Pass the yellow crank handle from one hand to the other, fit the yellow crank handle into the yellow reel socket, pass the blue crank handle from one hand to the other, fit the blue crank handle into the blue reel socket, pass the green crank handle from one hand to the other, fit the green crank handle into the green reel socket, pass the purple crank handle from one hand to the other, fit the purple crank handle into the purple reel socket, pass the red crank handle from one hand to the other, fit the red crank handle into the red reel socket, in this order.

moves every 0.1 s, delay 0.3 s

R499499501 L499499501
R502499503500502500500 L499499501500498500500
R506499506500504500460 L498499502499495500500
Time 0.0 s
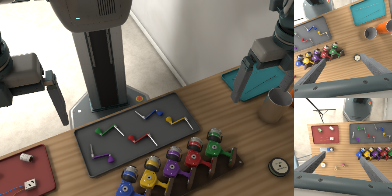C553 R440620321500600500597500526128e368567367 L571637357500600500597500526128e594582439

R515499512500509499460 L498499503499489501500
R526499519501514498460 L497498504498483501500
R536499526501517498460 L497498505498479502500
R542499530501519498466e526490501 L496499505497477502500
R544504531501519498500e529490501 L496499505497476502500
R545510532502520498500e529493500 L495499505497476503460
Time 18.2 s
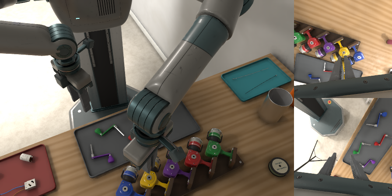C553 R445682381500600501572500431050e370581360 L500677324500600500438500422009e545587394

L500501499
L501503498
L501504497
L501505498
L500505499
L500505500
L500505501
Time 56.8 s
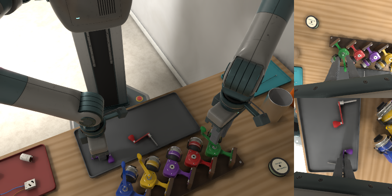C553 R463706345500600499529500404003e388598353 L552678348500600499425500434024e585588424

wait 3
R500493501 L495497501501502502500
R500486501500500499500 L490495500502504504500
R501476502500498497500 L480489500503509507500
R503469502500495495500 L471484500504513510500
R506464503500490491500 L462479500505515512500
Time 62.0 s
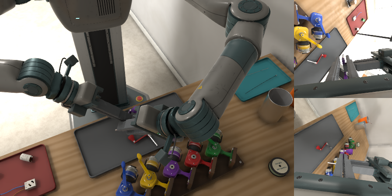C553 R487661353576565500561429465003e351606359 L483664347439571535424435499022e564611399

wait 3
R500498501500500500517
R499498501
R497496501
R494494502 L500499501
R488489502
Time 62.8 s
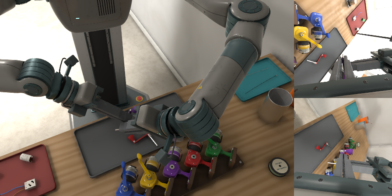C553 R487661353576565501561429465020e351606359 L483664347439571535424435499009e565611399

R483484502500500501500
R484486503501501504500e490486506 L503499500499499497500
R490490505503503507500 L507500498497499494500
R498498508506506512500 L516501494495499489500
R503501510508508516530 L525503491493498484500
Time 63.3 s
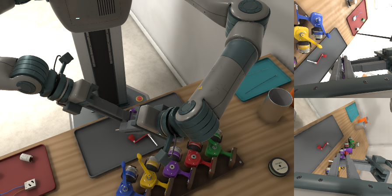C553 R482657353576566501562429465020e346603361 L483664347439571535424435499009e564611399

R505503511509510519500 L532503487491497480500
R506504513508511520500 L536504485489497478500
R506508513507512520500 L538506484489497478500e496471504
R506515513507512520500 L539509484489497478500
R505528513506513520500 L540513484489496478500
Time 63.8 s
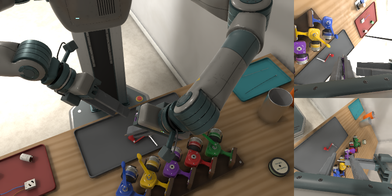C553 R481657356561579501570447452050e358591359 L492665343454585526412452502009e564601400

R505538513506513520500e557489494 L539515484488496478500
R504547513504513520500 L536516485489497479500
R504550513504513520500 L531516487489497481500
R504550513503514520500 L522515491492498486500
R504548512502514520500 L513513495494498491500
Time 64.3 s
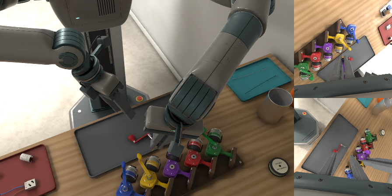C553 R484667361535594501571474435050e381583357 L509671336483598510402483502009e563592402

R503540510501512518500 L506509498497499495500
R501531509500510515500 L502505500
R500519506500507510500
R499509504e517502502
hold
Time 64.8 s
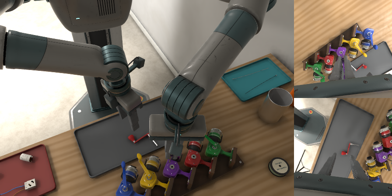C553 R486688366506600500561497421050e405587357 L517677332500600500400500500009e562590402

hold
hold
hold
hold
hold
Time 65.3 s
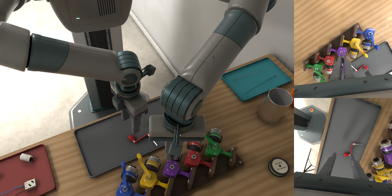C553 R486691367500600500558500418050e410587357 L517677332500600500400500500009e562590402

R498498500
L498498501
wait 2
L499499501
hold
L500500501
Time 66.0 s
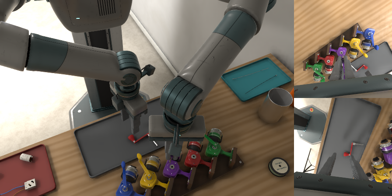C553 R485691367500600500558500418050e409587357 L516677332500600500400500500009e562590402

L502502499
L504504497
L504505497
L503505498
L501504499
L500503500
L499503501
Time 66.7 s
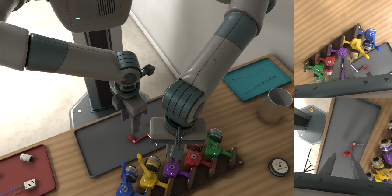C553 R486691367500600500558500418050e409587357 L518679331500600500400500500009e562592402

L499503501500499500500
L499503500500493500500
L499502499500486500500
L500502500500480500500
L501502501499478500500
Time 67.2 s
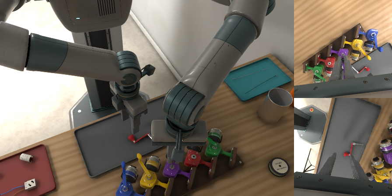C553 R486691367500600500558500418050e409587357 L518680331500600500400500499009e562593401

L501502502499478500500
L500502503500478499500e496496499
L498502503500478499500
L497502502501478499500
L497502500501478500500
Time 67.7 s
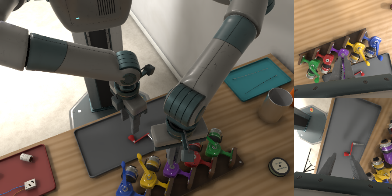C553 R485691367500600500558500418050e409587357 L518680331499600500405499468009e562591402

L497502499501478500500
L498502500500478500500
L499503501500478500500
L500503501499478500500
L500503501500478501500
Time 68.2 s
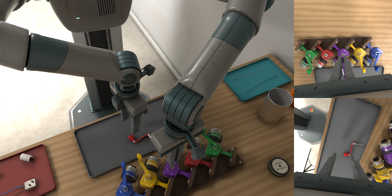C553 R486691367500600500558500418050e409587357 L518680331500600501419501442009e560589401

L500503501500478500500
L499503501500478500500
L499499501500478500500
L499497501500479500500
L499497501499485500500
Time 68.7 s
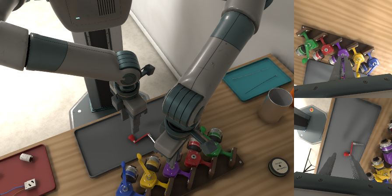C553 R485691367500600500558500418050e409587357 L518682331500600500442500418009e559588401

L499499502500503500500
hold
hold
hold
hold
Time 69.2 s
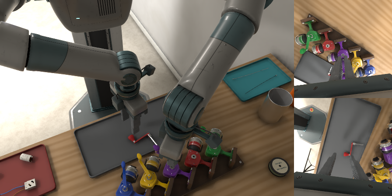C553 R486691367500600500558500418050e409587357 L518682331500600500456500410009e559588401

L499502502500505500500
L499505502500509500500
L499511502500510500500
L499514502501508500500
L499515501501505500500
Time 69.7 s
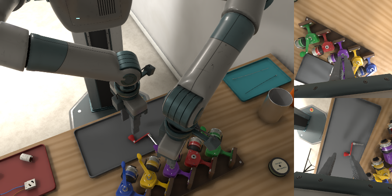C553 R486691367500600500558500418050e409587357 L517682331500600500451500413009e560588401

L499515502
L499514502
L499513502
L499510502
hold
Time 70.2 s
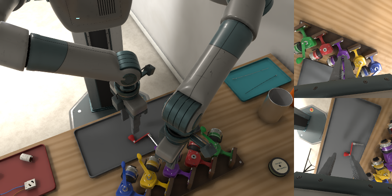C553 R486691367500600500558500418050e409587357 L517688331500600500443500418009e560592400

L499501502
L499500502
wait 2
R504500498500500500474 L499499502500500500515
R509502496 L499498502
R516509492 L499497502
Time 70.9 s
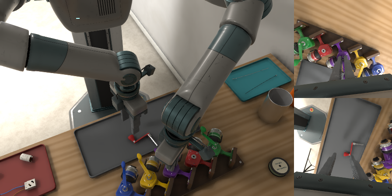C553 R486691367500600500558500418050e409587357 L518690331500600500443500418009e560593399

R520517489 L499494502
R519524490 L499484502
R515527492499499499500 L500474501
R508526496 L499468501
R503522498 L499469501
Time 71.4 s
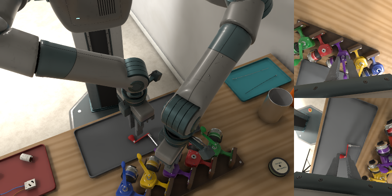C553 R493698362499600501558501418024e415592357 L518688331500600500443500418024e560592400

R500516501 L499478501
R499510501 L499488500
L499495501
hold
hold
